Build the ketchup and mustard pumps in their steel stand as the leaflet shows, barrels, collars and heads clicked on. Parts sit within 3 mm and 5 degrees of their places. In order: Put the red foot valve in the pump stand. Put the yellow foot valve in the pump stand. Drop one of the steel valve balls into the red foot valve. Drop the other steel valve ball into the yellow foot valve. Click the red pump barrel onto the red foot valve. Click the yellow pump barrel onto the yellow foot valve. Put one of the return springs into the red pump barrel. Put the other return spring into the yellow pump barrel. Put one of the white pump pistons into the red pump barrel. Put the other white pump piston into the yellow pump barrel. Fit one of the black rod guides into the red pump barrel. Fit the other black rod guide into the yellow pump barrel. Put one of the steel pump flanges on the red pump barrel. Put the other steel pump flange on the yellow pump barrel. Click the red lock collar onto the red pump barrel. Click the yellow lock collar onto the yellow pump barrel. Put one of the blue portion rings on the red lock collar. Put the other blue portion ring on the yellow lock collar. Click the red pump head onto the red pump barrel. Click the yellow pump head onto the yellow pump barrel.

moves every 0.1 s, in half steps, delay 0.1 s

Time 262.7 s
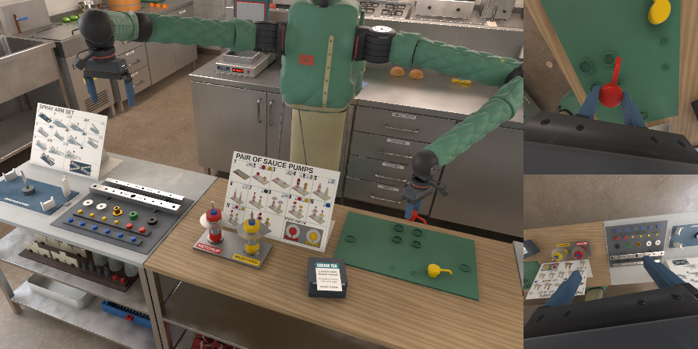C534 R390624520500600500403500523110e380596644 L632733527500600500421500439038e732627591

L393460498500518500500
L393462498500518500500
L392464495499518502500e422496421
L391464497499520502500e416490419
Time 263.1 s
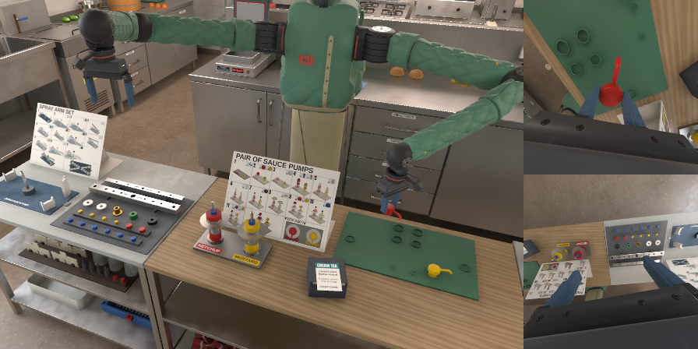C534 R390624520500600500403500523110e380596644 L610726526501600500413501450038e720626576

L393466498499520502500e412492423
L392468499500520500500e411500427
L389466496500520500500e400496427
Re508504480 L390474501500518500500e400498432
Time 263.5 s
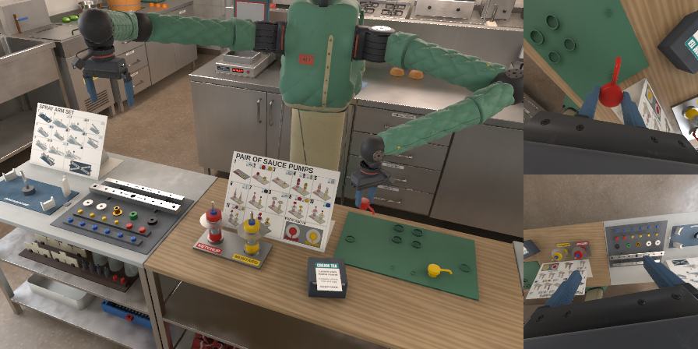C534 R390624520500600500403500523110e380596644 L587719525500600500407500463038e704623561

L392474501499518502500e398496437
L392478499499520502500e400500442
Re509500478 L392474499499520502500e394500446
L392480501500520500500e393502450
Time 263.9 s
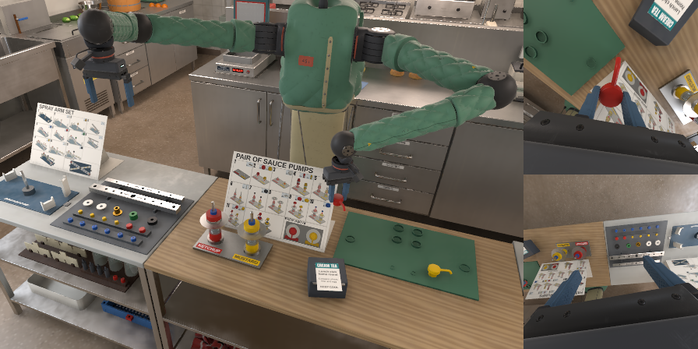C534 R390624520500600500403500523110e380597644 L563715524500600500403500477038e685622549

Re508494481 L389480502500520500500e384502455
L393490504500520500500e385512460
L390484501499520502500e389508466
L390490505499520502500e383510470
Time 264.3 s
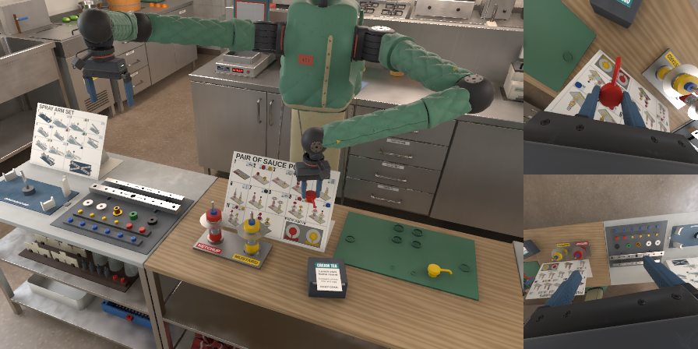C534 R390624520500600500403500523110e380596645 L539711524501600500400501491038e663621539

L388492504499520502500e383510474
Re509504478 L388490504499520502500
L390494505500520500500
L390492505500520500500
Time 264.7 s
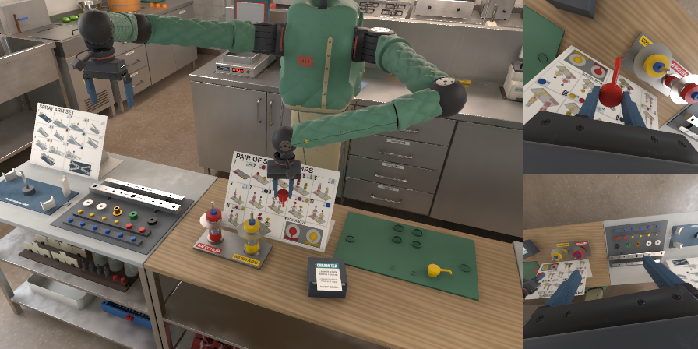C534 R390624520500600500403500523110e380597644 L515710525500600500400500506038e640621534

L391500508499520502500
L390498505497518501500
L390496505497518501500e377520506
L387496506499520502500e374518512
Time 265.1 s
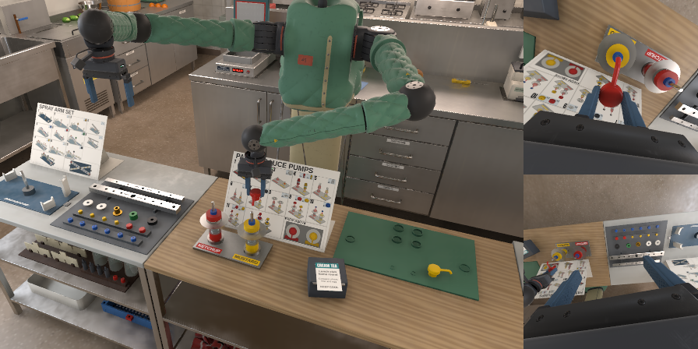C534 R390624520500600500403500523110e380596645 L492710525501600500402501520038e618624533

L390498505499520502500e377518517
L390500505499520502500e374524522
L399502504499518502500e384528526
L412504503499516502500e394526528
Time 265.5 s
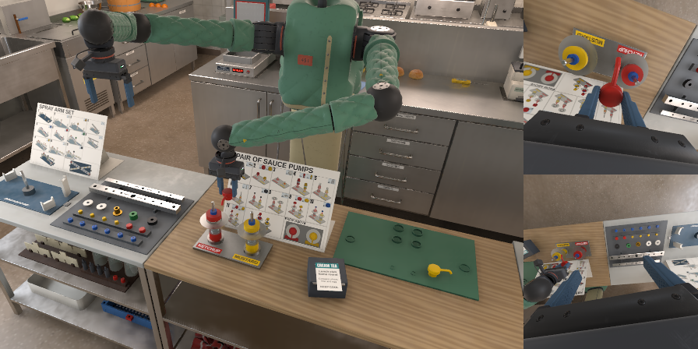C534 R390624520500600500403500523110e380596645 L468711526500600500406500534038e594626535

L443510503497512501500
L471510503
L493506501499502502500
hold
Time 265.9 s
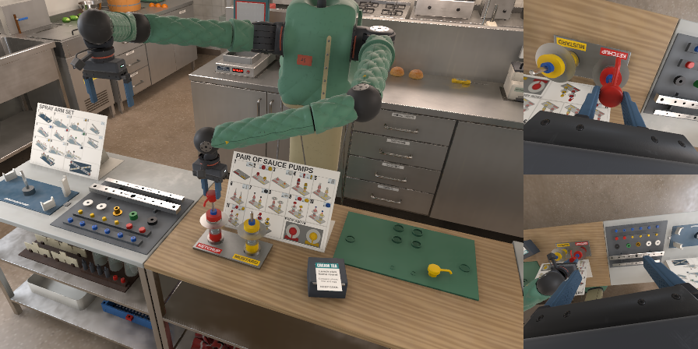C534 R390624520500600500403500523110e380596644 L456713526500600500408500540038e581628539

hold
L501496503
hold
hold
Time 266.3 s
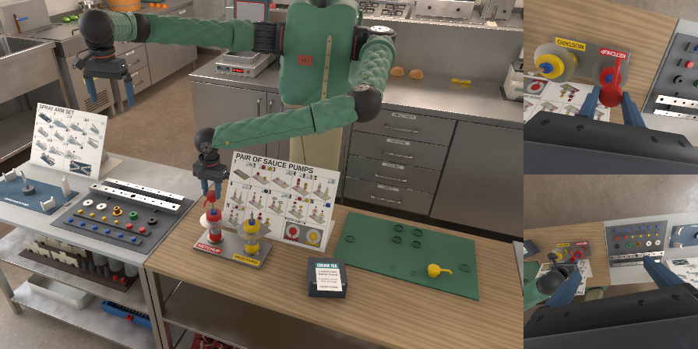C534 R390624520500600500403500523110e380596644 L456713526500600500408500540038e580629539

L504496502
L506496500
hold
hold
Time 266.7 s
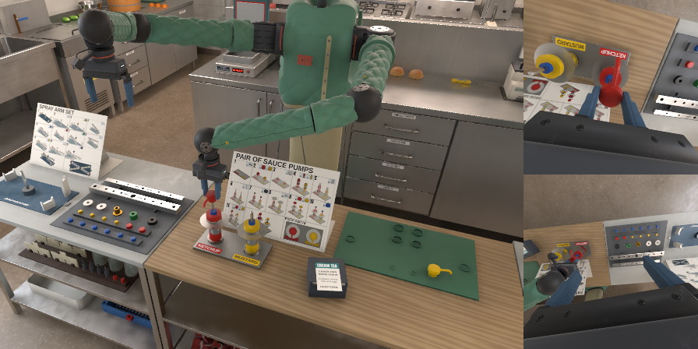C534 R390624520500600500403500523110e380596644 L457713526500600500408500540038e581628539

hold
hold
L503498503
L503502503
L504504502
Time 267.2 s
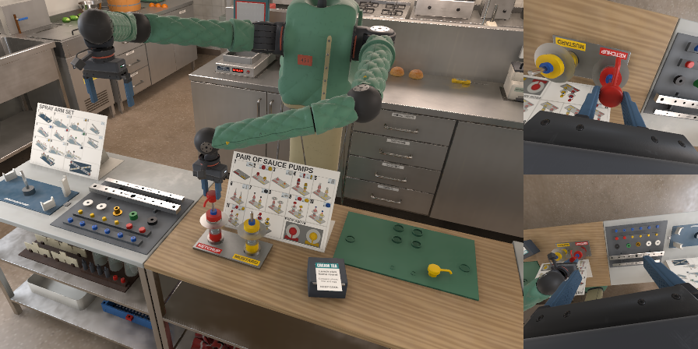C534 R390624520500600500403500523110e380596644 L457714526500600500408500540038e581629539

L504506502
L504508502
L503508503
L501508503
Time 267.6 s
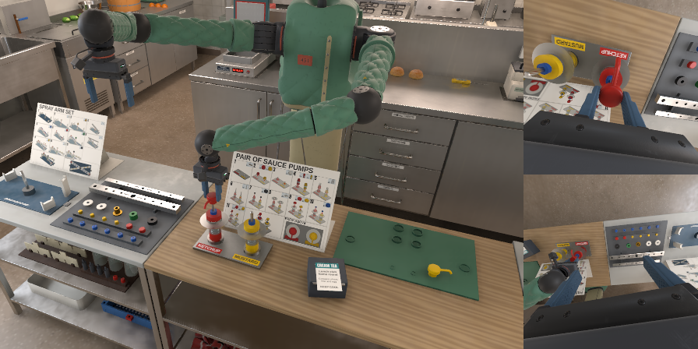C534 R390624520500600500403500523110e380596644 L457716526500600500408500540038e581630539

L502510501
L504512502
L504514502
L504516502
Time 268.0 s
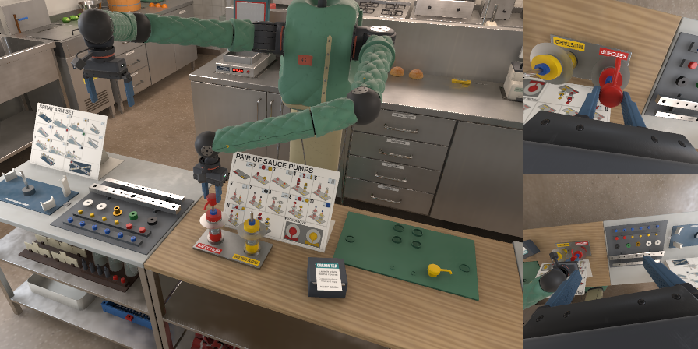C534 R390624520500600500403500523110e380596644 L457717526500600500408500540038e580631539

L504520502
L502518501
hold
hold
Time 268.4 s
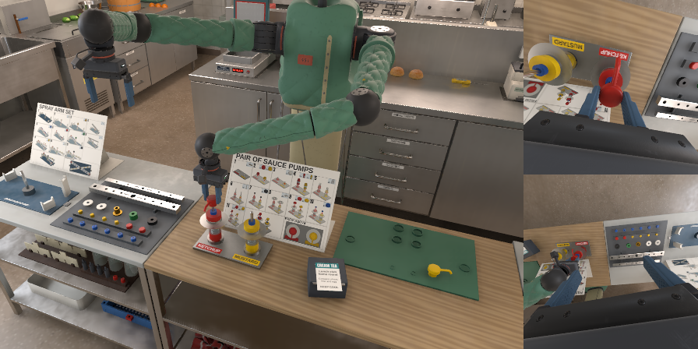C534 R390624520500600500403500523110e380596644 L457718526500600500408500540038e580632540

hold
L504500502
L503486503
L503472503e488492504
L503460503
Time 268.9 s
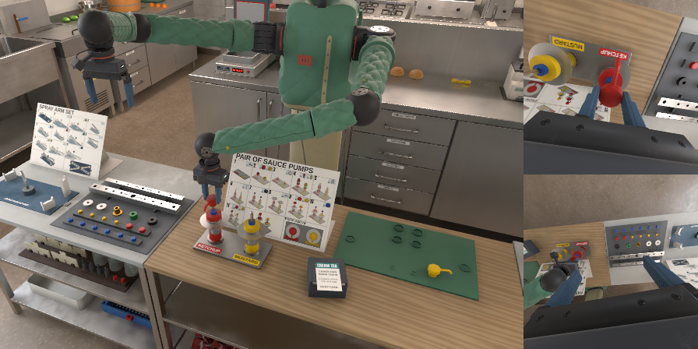C534 R390624520500600500403500523110e380596644 L457717526500600500408500540038e580632540

L503460503
L503470503
hold
L502490501
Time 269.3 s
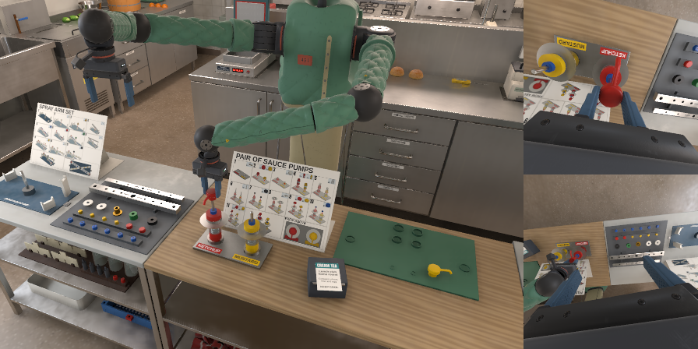C534 R390624520500600500403500523110e380596645 L457711526500600500408500540038e581628539

hold
hold
hold
L503510503
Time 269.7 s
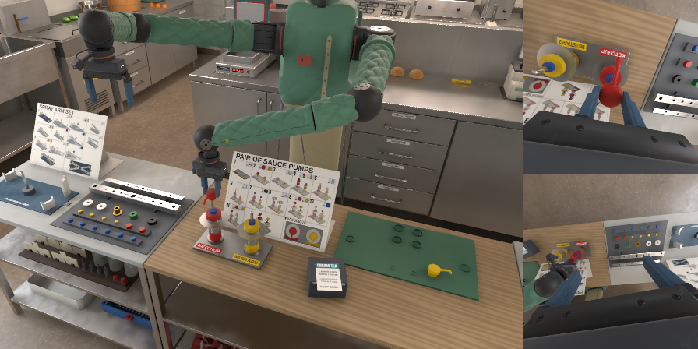C534 R390624520500600500403500523110e380596644 L457711526500600500408500540038e581627539

L503528503
L504534502
L502530501500500500514
L502516501
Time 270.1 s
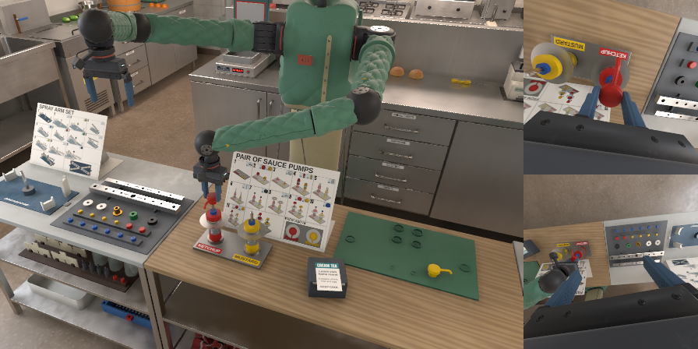C534 R390624520500600500403500523110e380596644 L457717526500600500408500540038e581631539

hold
L504496502
hold
hold
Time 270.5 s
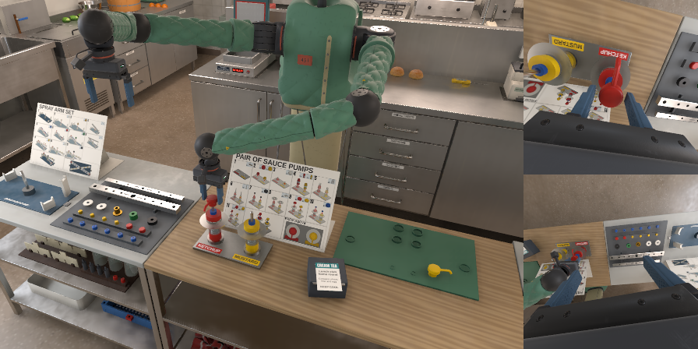C534 R390624520500600500403500523110e380596644 L457718526500600500408500540052e580632540

hold
L504480502e481496505
L506460500
L519438497500496500500
L538434496500494500500
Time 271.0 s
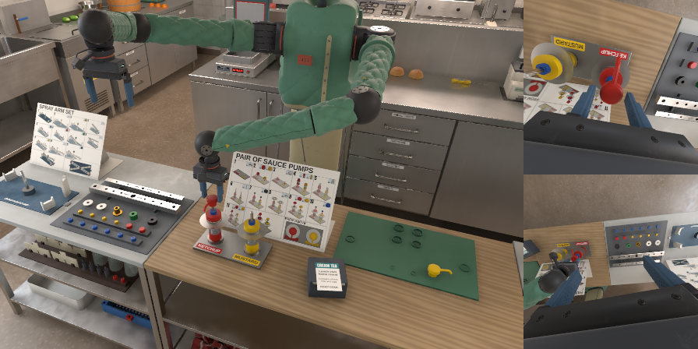C534 R390624520500600500403500523110e380596644 L457715526500600500408500540052e581629539

L565448490500488500500e546480486
L589472482500484500504e565486483
L603498479500482500500e576504483
L609514477500480500500e583516486
